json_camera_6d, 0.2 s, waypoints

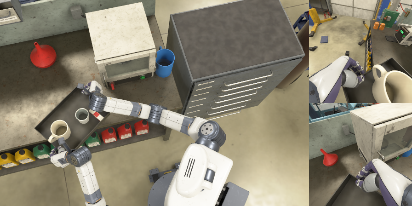R -357 -65 1676, -67 14 73, 38 -77 51, 0, tips 15 38 124, 20 52 126, 4 51 125, -13 48 122, -27 49 109. L -460 220 1568, -28 -32 91, 79 -61 3, 0, tips 16 -43 123, 23 -56 124, 5 -56 125, -12 -54 121, -27 -54 109. Base. Camera 1794, 3 -34 -94
{"right": {"position": [-0.357, -0.065, 1.676], "rotation": [-0.632, -0.622, -0.463, 0.385, -0.770, 0.509], "gripper": 0.000, "thumb": [0.015, 0.038, 0.124], "index": [0.020, 0.052, 0.126], "middle": [0.004, 0.051, 0.125], "ring": [-0.013, 0.048, 0.122], "little": [-0.027, 0.049, 0.109]}, "left": {"position": [-0.460, 0.220, 1.568], "rotation": [-0.545, -0.725, -0.420, 0.790, -0.612, 0.030], "gripper": 0.000, "thumb": [0.016, -0.043, 0.123], "index": [0.023, -0.056, 0.124], "middle": [0.005, -0.056, 0.125], "ring": [-0.012, -0.054, 0.121], "little": [-0.027, -0.054, 0.109]}, "base": [0.000, 0.000, 0.000]}

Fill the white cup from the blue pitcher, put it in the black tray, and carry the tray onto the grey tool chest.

{"right": {"position": [-0.356, -0.063, 1.674], "rotation": [-0.632, -0.623, -0.462, 0.383, -0.769, 0.513], "gripper": 0.000, "thumb": [0.019, 0.071, 0.107], "index": [0.019, 0.030, 0.115], "middle": [0.004, 0.046, 0.123], "ring": [-0.011, 0.044, 0.120], "little": [-0.027, 0.049, 0.109]}, "left": {"position": [-0.459, 0.221, 1.566], "rotation": [-0.547, -0.723, -0.422, 0.790, -0.612, 0.024], "gripper": 0.000, "thumb": [0.020, -0.072, 0.108], "index": [0.020, -0.041, 0.118], "middle": [0.005, -0.046, 0.120], "ring": [-0.011, -0.049, 0.119], "little": [-0.027, -0.054, 0.109]}, "base": [-0.037, 0.039, -0.034]}
